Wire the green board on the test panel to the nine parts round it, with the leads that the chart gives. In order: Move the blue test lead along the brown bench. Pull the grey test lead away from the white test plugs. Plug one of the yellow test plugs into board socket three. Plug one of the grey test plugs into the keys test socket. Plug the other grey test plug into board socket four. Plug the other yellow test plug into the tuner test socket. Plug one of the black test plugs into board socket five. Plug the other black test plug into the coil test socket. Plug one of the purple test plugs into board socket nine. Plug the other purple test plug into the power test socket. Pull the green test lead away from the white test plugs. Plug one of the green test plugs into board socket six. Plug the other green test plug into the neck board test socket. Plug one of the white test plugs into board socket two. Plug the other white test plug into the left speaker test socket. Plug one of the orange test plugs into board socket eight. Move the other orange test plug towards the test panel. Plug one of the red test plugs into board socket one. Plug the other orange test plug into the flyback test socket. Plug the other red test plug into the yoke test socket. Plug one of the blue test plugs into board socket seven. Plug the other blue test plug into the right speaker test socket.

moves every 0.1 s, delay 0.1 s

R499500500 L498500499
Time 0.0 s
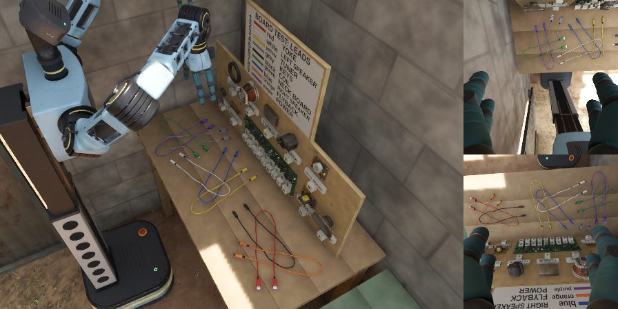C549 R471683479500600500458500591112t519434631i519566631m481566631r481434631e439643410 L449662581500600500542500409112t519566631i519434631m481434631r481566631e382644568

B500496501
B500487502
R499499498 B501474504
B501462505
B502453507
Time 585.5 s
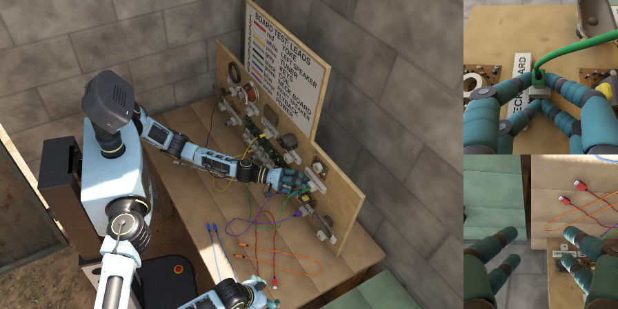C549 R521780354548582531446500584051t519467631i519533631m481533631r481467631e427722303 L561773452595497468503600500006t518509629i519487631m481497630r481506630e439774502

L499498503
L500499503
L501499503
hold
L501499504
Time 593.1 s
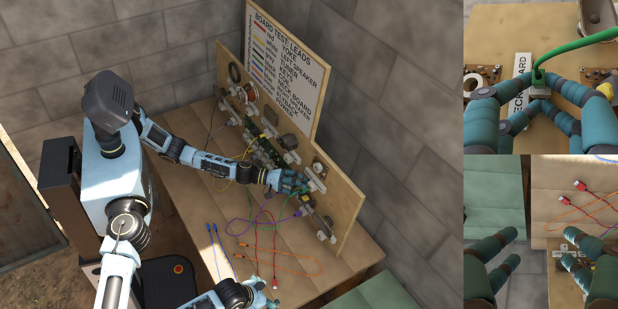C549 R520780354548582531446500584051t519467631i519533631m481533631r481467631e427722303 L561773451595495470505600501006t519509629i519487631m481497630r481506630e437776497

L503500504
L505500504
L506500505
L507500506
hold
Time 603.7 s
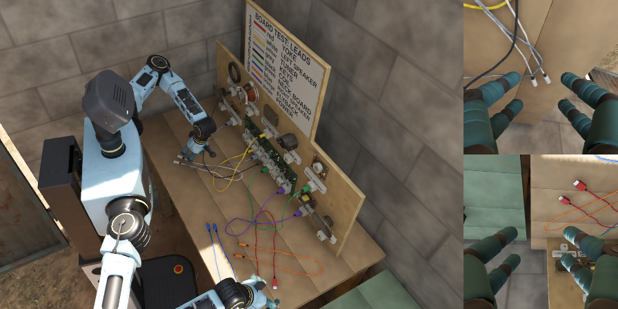C549 R521780355548582531446500584051t519467631i519533631m481533631r481467631e426723303 L455800514472593523437500422044t518530631i519470631m481470631r481530631e422722553

L473516524499474498500
L475515522499475498500
L477514520499478498500
L482511515500483498500
L487508511500488498500
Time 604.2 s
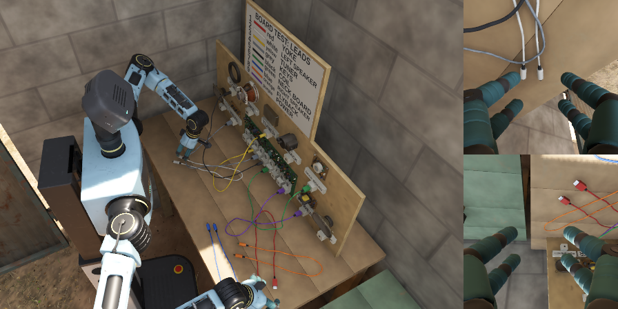C549 R521780355548582531446500584051t519467631i519533631m481533631r481467631e427723303 L446806522468594512464499407044t518530631i519470631m481470631r481530631e406723555

hold
L496502503
hold
hold
hold
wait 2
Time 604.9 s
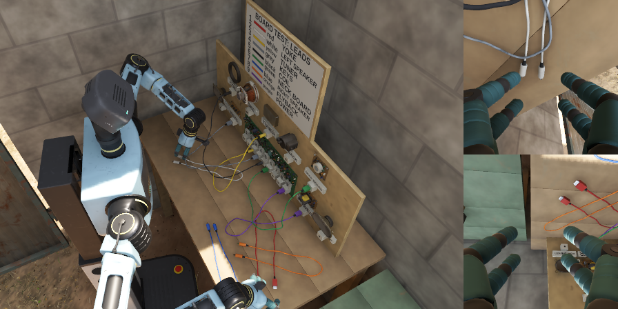C549 R521780355548582531446500584051t519467631i519533631m481533631r481467631e427723303 L443808525469595508474500404044t518530631i519470631m481470631r481530631e401722555

L499500499
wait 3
L498501500501500502500t500494500i500506500m500505500r500494500
L497503500501500505500t500497500i500504500m500504500r500496500
L495506501503500510500t500488497i500519495m500518495r500482495
L494509501504500514500t500495500i500505500m500504500r500495500
L492512502505501518500t500496501i500504501m500503501r500496501
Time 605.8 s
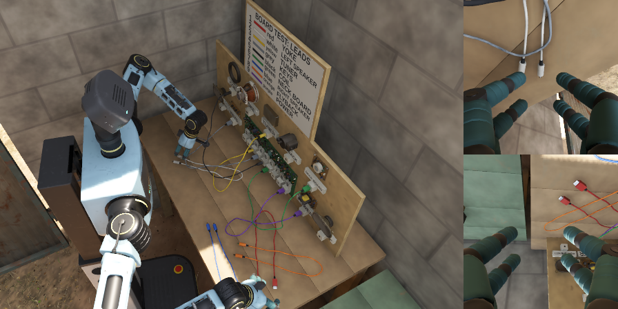C549 R521780355548582531446500584051t519467631i519533631m481533631r481467631e427723303 L442809525465593510474500404033t518525631i519476631m481476630r481524630e404723555

L491515502506501521500t500501501i500499501m500498502r500501501
L489517502507501524500t500488496i500518494m500518494r500482494
L489517502507501525500t500498500i500501500m500502500r500499500
L489518502507501525500t500492498i500510497m500510497r500490497
L490518502507501524500t500505502i500492503m500493503r500508503
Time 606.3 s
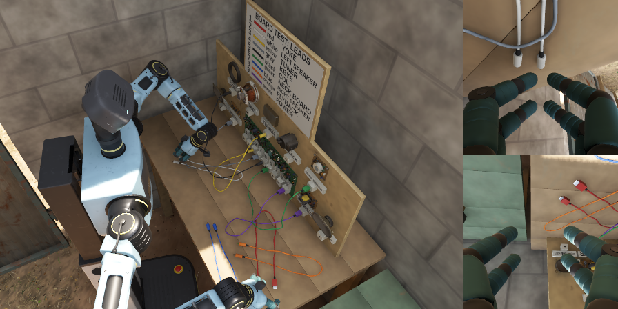C549 R521780355548582531446500584051t519467631i519533631m481533631r481467631e427723303 L438814526440578517473500404010t518514629i519489628m481488628r481511628e419728553

L490519502506501521500
L491519501506501518500
L492518501504501514500
L493516501503501509500
L495512501m500499500
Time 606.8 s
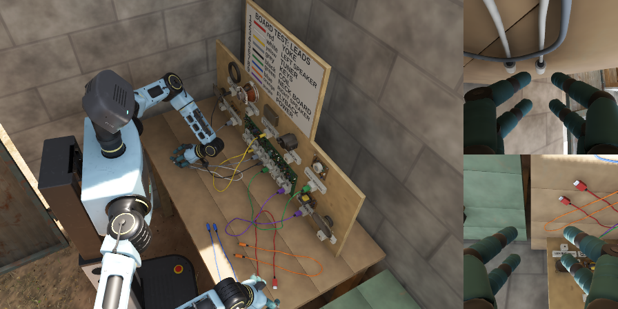C549 R521780355548582531446500584051t519467631i519533631m481533631r481467631e427723303 L434822527420555523472500404022t518519631i519481631m481482631r481518631e433737546

L497509501
hold
hold
hold
hold
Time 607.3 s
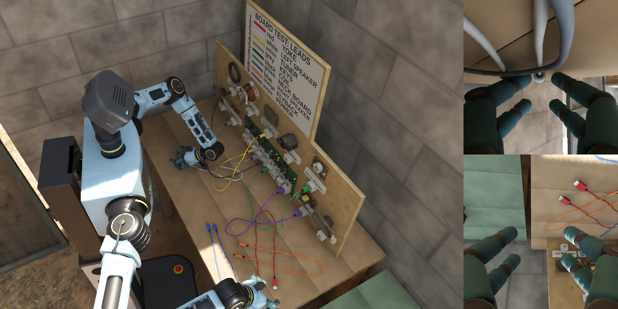C549 R521780354548582531446500584051t519467631i519533631m481533631r481467631e427723303 L433824527419553525471500404021t518519631i519482631m481481631r481519631e435740544

hold
hold
Li500498500
L499501501t500495500i500504500m500505500r500495500
L499502501
L499503501t500495500
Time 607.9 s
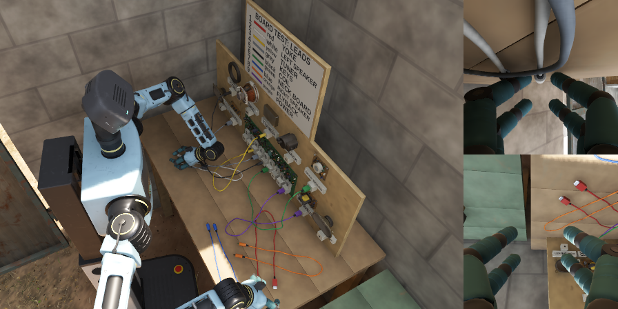C549 R521780355548582531446500584051t519467631i519533631m481533631r481467631e427723303 L433824527419553525471500404020t518519631i519482631m481482631r481518631e435740544

Lt500495500i500505500m500505500r500495500
Lt500495500m500505500r500495500
Lt500495500i500505500m500505500r500495500
Lt500495500i500506500m500505500r500495500
Lt501500500i500503500m500505500r500495500
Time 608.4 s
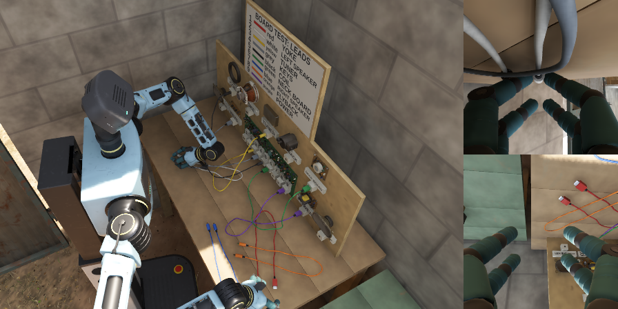C549 R521780354548582531446500584051t519467631i519533631m481533631r481467631e427723303 L433824527419553525471501404011t518511631i519484632m481490631r481510631e435740544

Li500501499m500505500r500495500
Lt500497499i500505498m500502499r500498499
L498503501t500493498i500510497m500506497r500494497
Lt500493498i500511497m500507496r500493496
hold
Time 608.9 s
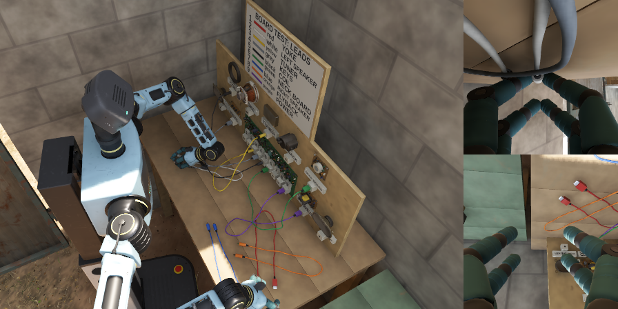C549 R521780354548582531446500584051t519467631i519533631m481533631r481467631e427723303 L433824527419553525471501404009t518509631i519483631m481493631r481507631e435740544

hold
L498502500
L498500500
L498498500
L498496500
L499493500
L499489500t500497498i500508497m500503498r500497498e499492503
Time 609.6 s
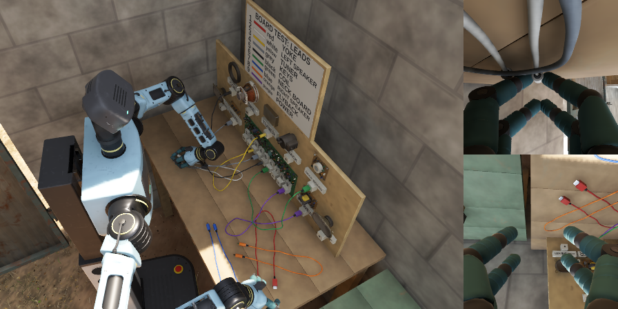C549 R521780355548582531446500584051t519467631i519533631m481533631r481467631e427723303 L433824527419553525471500404008t518508631i519484632m481494630r481506630e435740544

L499486500t500497499i500507498m500503499r500497499e500491503
L499485500
L499486501
L499488501
hold
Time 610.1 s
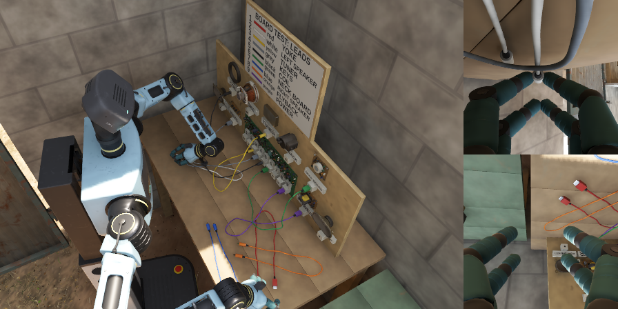C549 R521780355548582531446500584051t519467631i519533631m481533631r481467631e427722303 L433819527419553525471500404008t518509631i519485632m481493631r481506631e434737546

L499495500
hold
hold
L499500500
hold
hold
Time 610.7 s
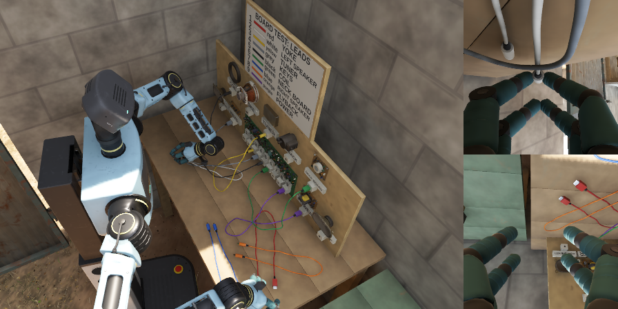C549 R521780355548582531446500584051t519467631i519533631m481533631r481467631e427722303 L433817527419553524471500404008t518509631i519485632m481493631r481506631e433736546

L499500497t500494497i500510496m500506497r500494497
L498501493t500493497i500511496m500507497r500493497
L498501485500499499500
L497502477499498499500m500507497r500493497
L497502470499498498500
